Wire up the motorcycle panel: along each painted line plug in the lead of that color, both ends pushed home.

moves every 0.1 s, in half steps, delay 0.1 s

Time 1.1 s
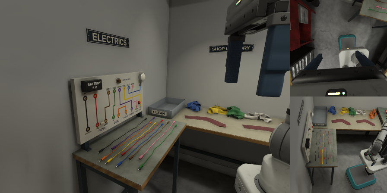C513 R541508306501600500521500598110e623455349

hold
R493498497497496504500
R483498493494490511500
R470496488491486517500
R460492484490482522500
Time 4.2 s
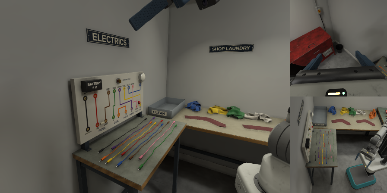C513 R503484306428563472463500593110e633457351

R498500502 B500501418
R500500502 B500501408
R500500502 B500501399
B499501391
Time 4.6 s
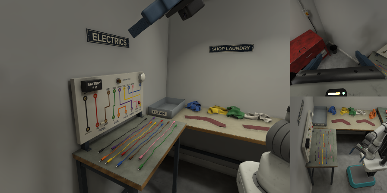C513 R498484327424563484479500598110e635457350

R500500500 B499501385
B500501382
B500502380
B500503380
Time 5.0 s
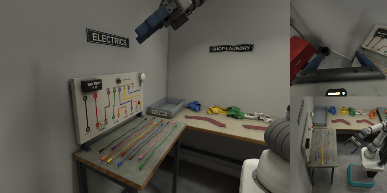C513 R499484358423563502502500600110e637457348

B501502382
B501503385
B499505389
B500504398
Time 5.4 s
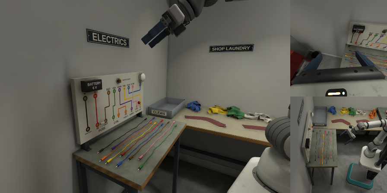C513 R507484389425563520526500596110e639457344

B503501411
B500504423
R496500489 B499505434
B501502450
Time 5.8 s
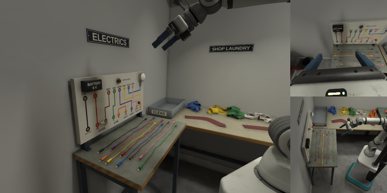C513 R519484411431563535545500589110e639457343

B501502459
R500500502 B500504470
B502503481
R500500500 B506503489
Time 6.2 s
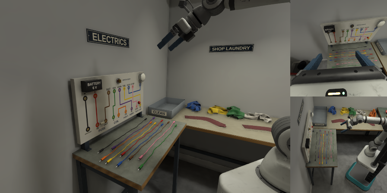C513 R524484418434563540552500586110e640457343

B512503493
B520503494
B528503494
B536502492
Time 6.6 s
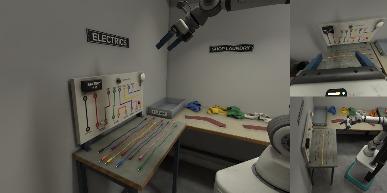C513 R522484423433563540551500586110e637457350

B542501491
B547501491
B550500492
B552500492
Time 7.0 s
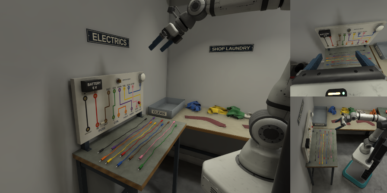C513 R514484440433563539551500586110e629457368

B553499493
B553499494
B551499495
B547499496
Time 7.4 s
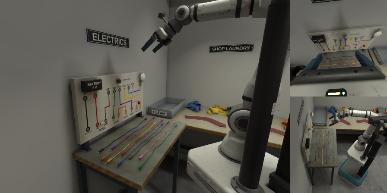C513 R506484461433563539551500586110e621457389

B542499497
B536499498
B529499498
B521499499
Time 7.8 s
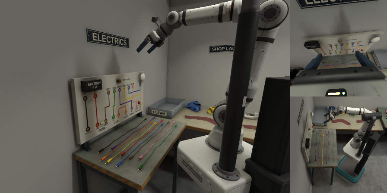C513 R499484477433563539551500586110e615457403

R501498496 B512499499
hold
hold
hold
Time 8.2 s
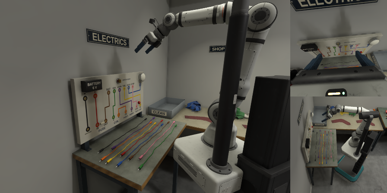C513 R498484481433563539551500586110e614457406

hold
B500500500
R500502500
R500510500e500510500
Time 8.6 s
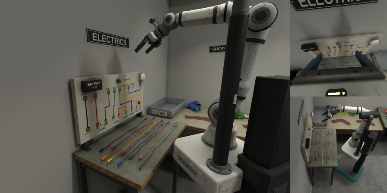C513 R498484481433563539551500586110e614457406

R500518500e500520500
R500526500e500530500
R500532500e500536500
R500542500e500542500
